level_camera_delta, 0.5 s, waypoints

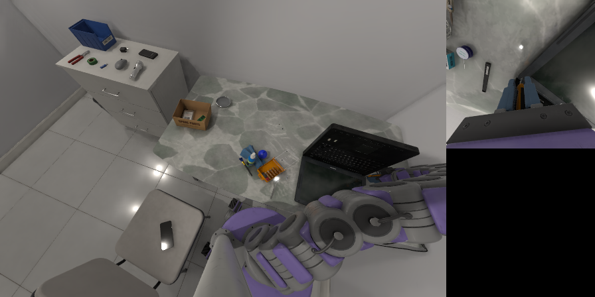R 755 736 201, 11 96 25, -88 21 -43, 19. Base. Camera 796, 0 89 45, 100 0 0

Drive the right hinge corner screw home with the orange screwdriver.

R497509503501565517481 B500500500
